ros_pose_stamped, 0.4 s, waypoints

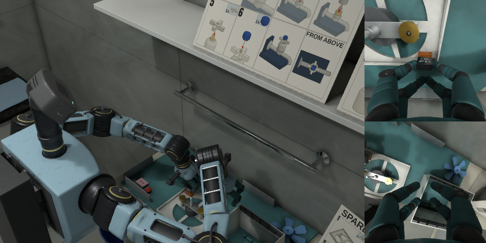R 448 -305 178, 33 -6 -94, 38 -91 19, 19, tips 18 -17 131, 19 18 131, -19 17 131, -19 -17 131. L 494 -82 55, 28 1 -96, -4 100 0, 22, tips 18 18 130, 19 -21 130, -19 -5 130, -19 5 130. Camera -334 -983 1264, 53 60 -60, 72 -69 -5
right_pose: {position: {x: 0.4483, y: -0.3054, z: 0.1783}, orientation: {x: 0.964, y: 0.206, z: 0.156, w: 0.065}}
right_gripper: {position: 0.0188}
right_thumb: {thumb_x: 0.0184, thumb_y: -0.0172, thumb_z: 0.1307}
right_index: {index_x: 0.0186, index_y: 0.0179, index_z: 0.1313}
right_middle: {middle_x: -0.0186, middle_y: 0.0169, middle_z: 0.1311}
right_ring: {ring_x: -0.0186, ring_y: -0.0174, ring_z: 0.1311}
left_pose: {position: {x: 0.4937, y: -0.0825, z: 0.0548}, orientation: {x: -0.021, y: 0.990, z: 0.001, w: 0.140}}
left_gripper: {position: 0.0220}
left_thumb: {thumb_x: 0.0181, thumb_y: 0.0175, thumb_z: 0.1298}
left_index: {index_x: 0.0186, index_y: -0.0206, index_z: 0.1304}
left_middle: {middle_x: -0.0186, middle_y: -0.0051, middle_z: 0.1298}
left_ring: {ring_x: -0.0186, ring_y: 0.0052, ring_z: 0.1298}

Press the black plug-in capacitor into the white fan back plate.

right_gripper: {position: 0.0193}
right_index: {index_x: 0.0186, index_y: 0.0179, index_z: 0.1310}
right_middle: {middle_x: -0.0186, middle_y: 0.0173, middle_z: 0.1312}
right_ring: {ring_x: -0.0186, ring_y: -0.0172, ring_z: 0.1312}
left_pose: {position: {x: 0.4940, y: -0.0826, z: 0.0505}, orientation: {x: -0.021, y: 0.990, z: 0.001, w: 0.140}}
left_gripper: {position: 0.0074}
left_thumb: {thumb_x: 0.0183, thumb_y: 0.0035, thumb_z: 0.1243}
left_index: {index_x: 0.0186, index_y: 0.0018, index_z: 0.1210}
left_middle: {middle_x: -0.0186, middle_y: 0.0151, middle_z: 0.1175}
left_ring: {ring_x: -0.0186, ring_y: -0.0149, ring_z: 0.1175}
